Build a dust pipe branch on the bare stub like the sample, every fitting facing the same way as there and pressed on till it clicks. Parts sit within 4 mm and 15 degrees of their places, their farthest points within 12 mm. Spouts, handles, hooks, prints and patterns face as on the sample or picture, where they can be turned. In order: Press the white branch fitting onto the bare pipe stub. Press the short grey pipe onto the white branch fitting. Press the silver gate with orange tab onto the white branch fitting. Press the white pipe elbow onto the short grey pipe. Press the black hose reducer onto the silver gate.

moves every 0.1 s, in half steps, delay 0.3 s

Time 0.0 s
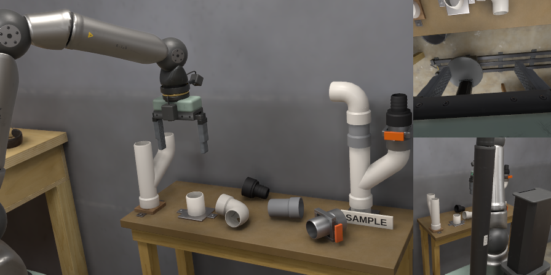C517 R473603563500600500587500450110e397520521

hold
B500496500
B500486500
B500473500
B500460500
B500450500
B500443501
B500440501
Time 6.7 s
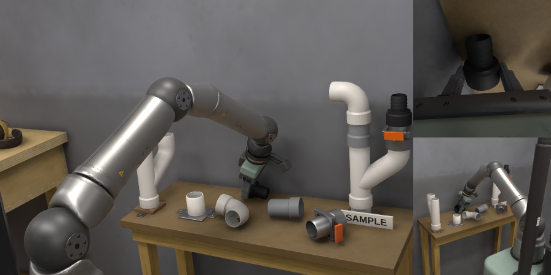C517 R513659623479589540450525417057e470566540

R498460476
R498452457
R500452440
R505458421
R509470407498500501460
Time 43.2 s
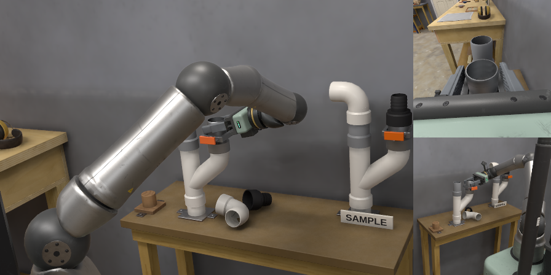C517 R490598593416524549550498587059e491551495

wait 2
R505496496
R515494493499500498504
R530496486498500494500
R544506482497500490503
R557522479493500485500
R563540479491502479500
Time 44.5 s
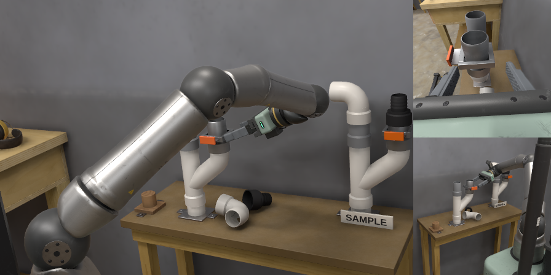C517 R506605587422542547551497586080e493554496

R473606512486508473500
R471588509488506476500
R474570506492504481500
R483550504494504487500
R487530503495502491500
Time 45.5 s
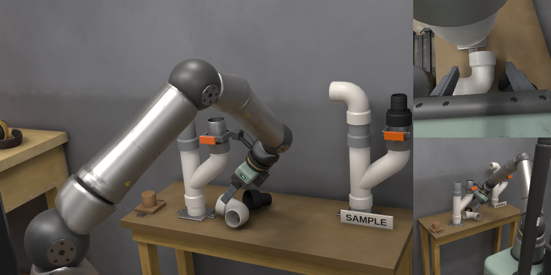C517 R500647591449576541556493583080e487551505

R495508504
R488518510
R478532518
R472542523500502500500
R471542524
R474538519
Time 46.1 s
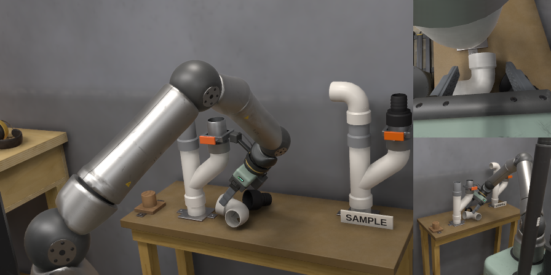C517 R498650592449576541556493583080e487552506

R482526512
R491514508
R495506504
hold
hold
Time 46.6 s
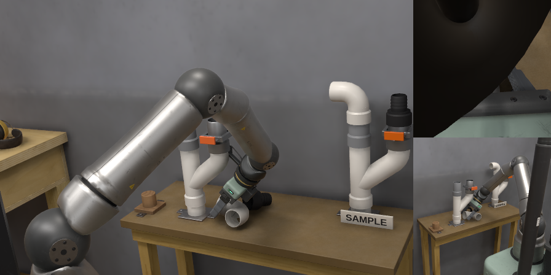C517 R492659597449575542557493582080e489557511

R502500499500500500460
R502500499500500500460
R500500500500500500460
R500500500500500500490
R500500500500500500490
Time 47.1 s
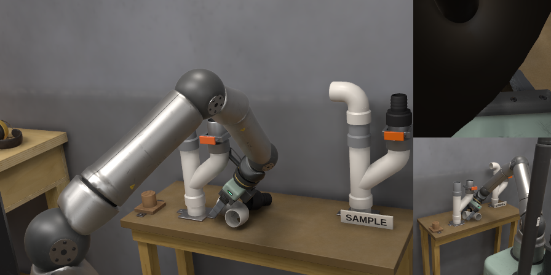C517 R492660597449575542557493582063e489558511

R500500500500500500490
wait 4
R503494497
R511486494
R518474488
R523464481
R530454473
R536446471
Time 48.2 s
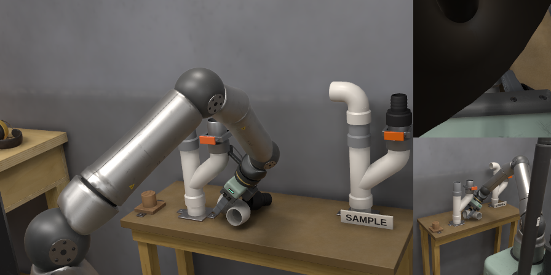C517 R493658596449575542557493582057e489557511

R539442468
R537438470497500497500
R533436471494500492500
R527432476489498486500
R518426480482498476500
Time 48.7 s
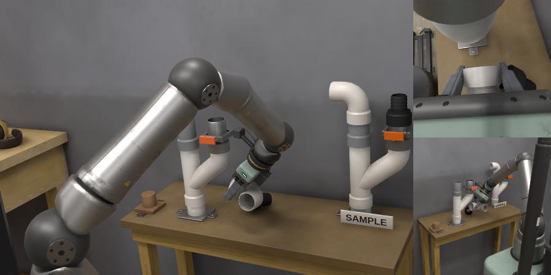C517 R502644589450576542557493582057e487551504

R507420484478500467500
R501414486474500459500
R497410487470500454500
R491408489468500451500
R488408492468500451500
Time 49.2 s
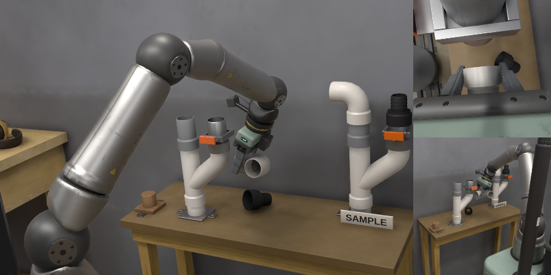C517 R508623582468590529555493583057e474538502

R485412494468500451500
R480420498468500451500
R472438510468500451500
R461454522467500450500
R448474538465500451500
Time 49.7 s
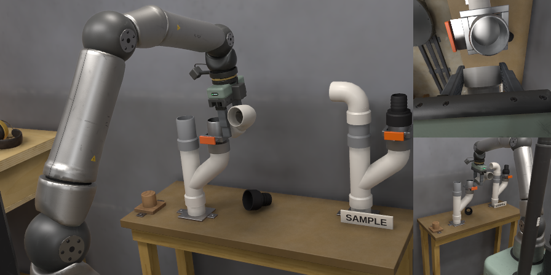C517 R505598580512599500552493585057e450525505

R438490548466500453500
R435500556469500453500
R432502556470500454500
R440504550474502459500
R451504541479502468500
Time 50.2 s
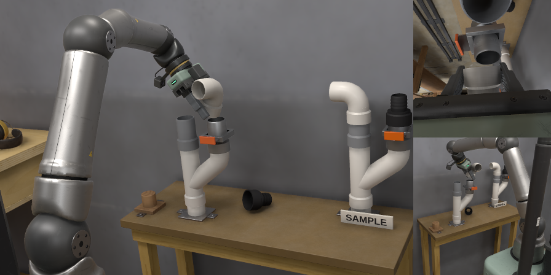C517 R492589589554579472550497587057e438527517

R466502528485500479500
R480502517491500486500
R492500506
R497500503
hold
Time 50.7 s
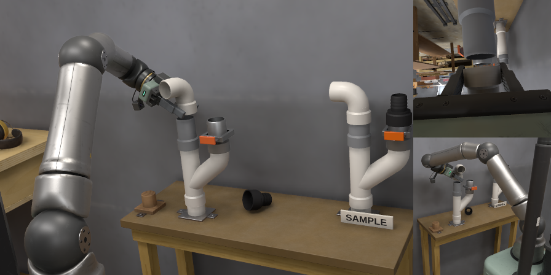C517 R478589600574552458550499587057e429538536

hold
R500504500
R502508499498500501500
R502512499
R499516498
R497520500
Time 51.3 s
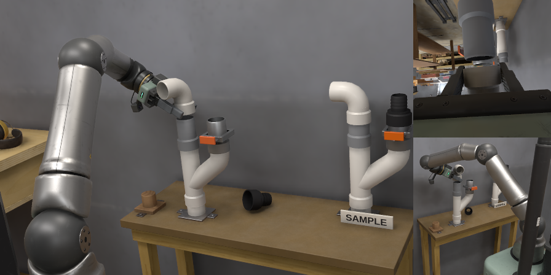C517 R477590601575551457550499587057e428540538

R500524500
R500526500
R500524500
R500520500
R500514500
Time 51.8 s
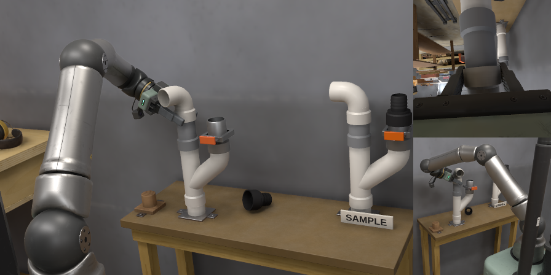C517 R477595600575551457550499587057e428541539

hold
hold
hold
R500500500500500500525
R502500499
hold
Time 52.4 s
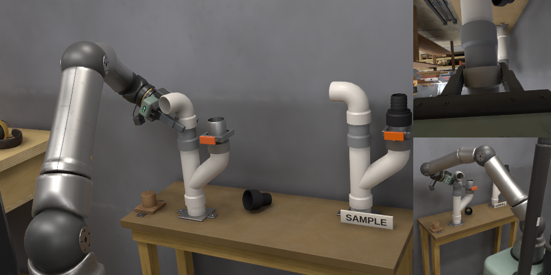C517 R477599600575551457550499587057e429542540

hold
hold
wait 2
R493496504
R486492509
R476486515
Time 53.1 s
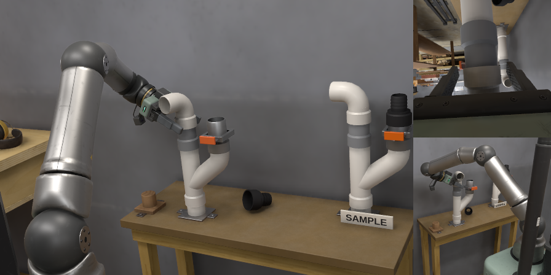C517 R477599600575551457550499587082e429541539

R467478520
R455468524498498501500
R449462526497496503497
R451460525498490507500
R455458521499482514496
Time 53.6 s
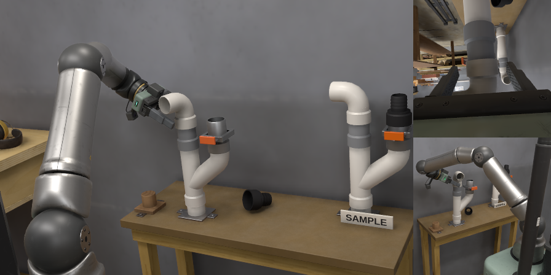C517 R471595604575551457550499587082e427543541

R462454513499474521500
R468454508497468528500
R476456502495462532500
R483460498495458535497
R492464494496456537500
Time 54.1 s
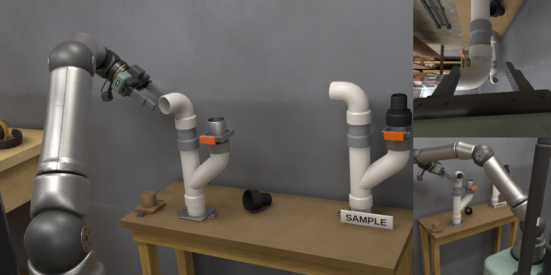C517 R458583610573560469534507594077e422541539

R499468493495456538500
R510476490495456538500
R521484488495458538500
R533490483495458535500
R539496484495456535500
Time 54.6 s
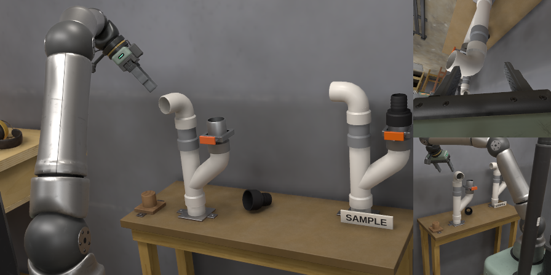C517 R456573608556582493489516598074e427529524

R543500483494456536500
R546502483495458535500
R540502483496464529500
R533502483496472524500
R524504491497480518500
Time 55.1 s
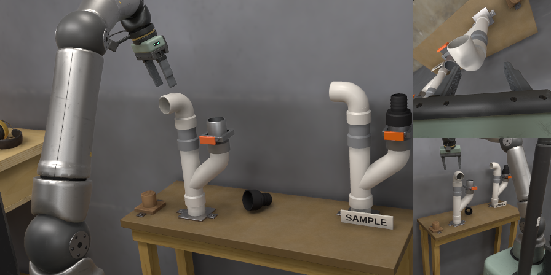C517 R466571604525597505446509584074e436524512

R516502494498488510500
R506500498498494504500
hold
hold
hold
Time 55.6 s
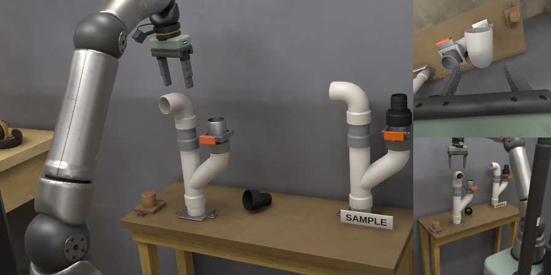C517 R473572601507600506429501571074e445526511

R500512500
R501528502
R504546502500502500500
R505560503
R505562503
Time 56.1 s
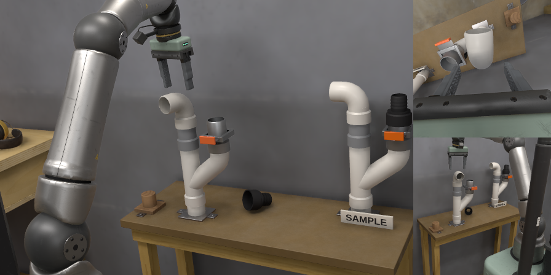C517 R473574601506600506429501570074e445526511

R504554502503500500500
R503536500
R501520502
R501510502
hold
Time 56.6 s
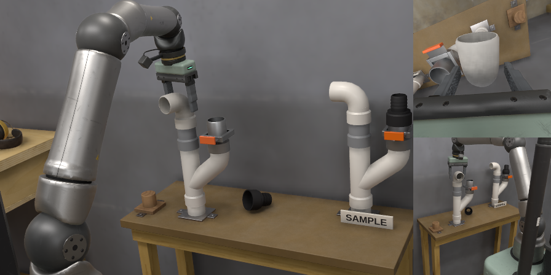C517 R474589602506600507429500571074e446526511

hold
R498500501500500500460
R498500501500500500460
R500500500500500500460
R500500500500500500460
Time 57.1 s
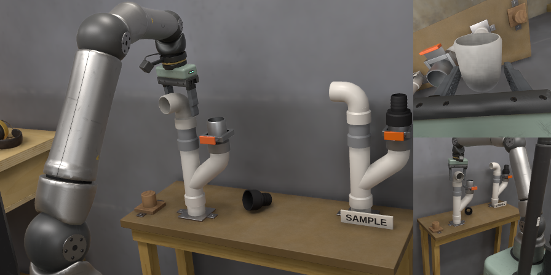C517 R474591602506600507429500571074e446526511

R500500500500500500490
R500500500500500500490
R500500500500500500490
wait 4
R500498500500512500500
R500496500500528500500
R500496500500546500500
R500496500500562500500
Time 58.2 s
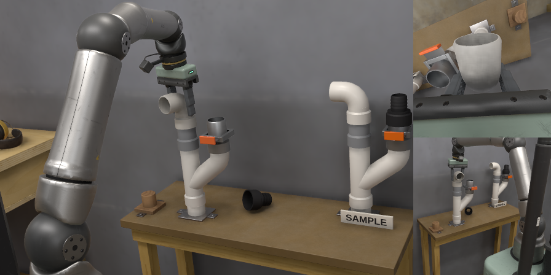C517 R474591602506600507430500572050e446526511

R500498500499570498500
R500500500499572498500
R500500500500574500500
R500498500500574500500
R500500500500572500500
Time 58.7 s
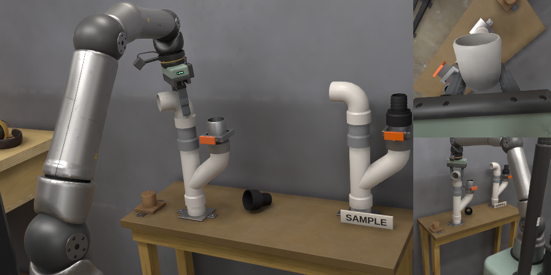C517 R474590602509600502477500597050e444527513

R500502500500566500500
R502508499500550500500
R502514499500532500500
R500520497498516501500
R502528499498504501500
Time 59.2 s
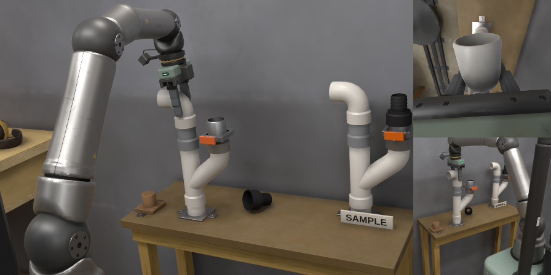C517 R474590602509600497542499591050e442528517

R502534499
R502538499
hold
R502530499
hold
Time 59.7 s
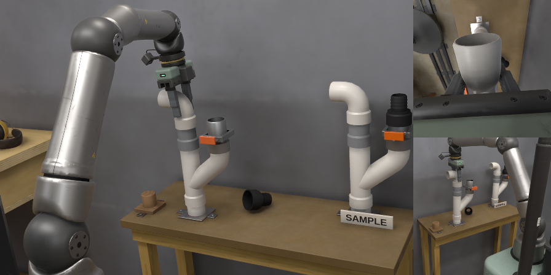C517 R474591602509600497551498586050e442528518

hold
R502532499
R502536499
R502536499
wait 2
R502534499
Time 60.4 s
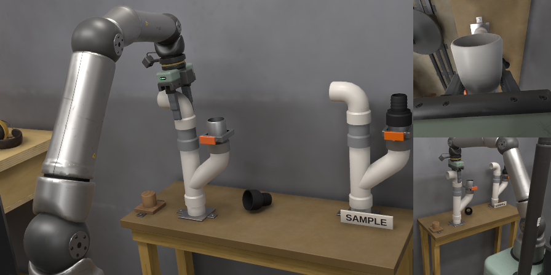C517 R474593602508600497551498586050e442529518

R502536499
R502538499
hold
hold
R500536497
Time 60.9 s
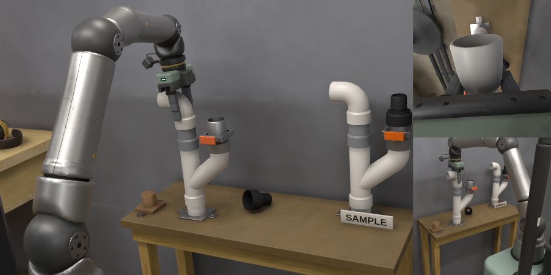C517 R474593602509600497551498586050e442529518

R500534497
R500524497
R502514499499500498500
R502504499
R500498500
R500496500500500500500
